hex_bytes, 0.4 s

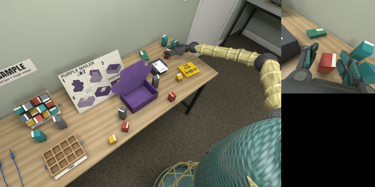R 270 973 1107, -77 51 37, 43 0 90, 67. Base. Camera 1053, 3 83 56, 100 -4 0

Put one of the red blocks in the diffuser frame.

7FC809805800800800BC5800800800
